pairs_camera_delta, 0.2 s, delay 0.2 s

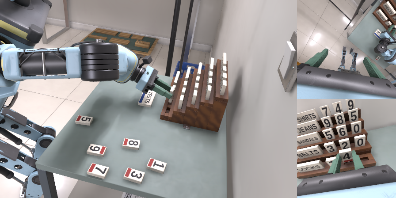R 79 -25 964, 86 50 8, -24 54 -81, 33. L -132 -479 1025, -8 81 57, 21 58 -79, 110. Base. Camera 594, 8 -81 -58

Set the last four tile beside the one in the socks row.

R: position x=-2 y=+13 z=+10 rotation rx=-0.1 ry=+0.0 rz=+0.1 grip=-33 | L: position x=+0 y=+0 z=+0 | base forward=+0 left=+0 turn_left=+0.0
